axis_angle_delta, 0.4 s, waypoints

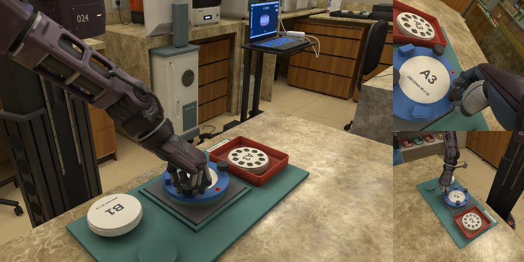R 500 -241 64, -1 -1 -100, 96 27 -1, 15, tips 8 24 104, 23 50 105, 5 53 104, -8 34 53, -17 33 48. Base. Camera 700 -678 427, -34 82 -45, 92 39 0

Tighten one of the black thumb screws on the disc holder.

position: 0.1 0.0 0.0; rotation: 0.00 -0.01 -1.00 47.4; gripper: 0.0; thumb: 1.0 1.6 -0.5; index: -0.5 -0.8 -0.3; middle: 0.0 -0.5 -0.1; ring: 0.0 0.0 -0.3; little: 0.0 0.0 -0.3
base: 0.0 0.0 0.0
